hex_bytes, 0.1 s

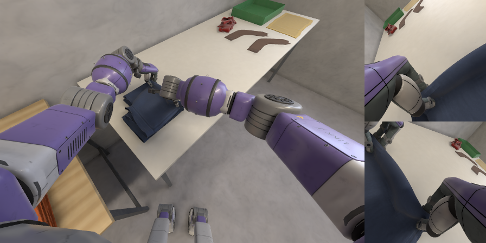R -18 500 424, 0 100 0, 30 0 95, 3, tips 16 32 124, 22 51 126, 4 49 126, -13 49 122. L -162 498 564, -5 100 6, -71 1 -70, 2, tips 19 -32 123, 22 -50 126, 4 -48 125, -13 -47 122. Base. Head 5 58. Camera 565, 0 85 53, 100 0 0

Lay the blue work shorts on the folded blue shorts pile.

800800800800800800C197F468184D80A95B82780191280F7E59157F7800800800800800800BDF7F397284080C6BD80E7F96F380C8006ED7F2800800800800800
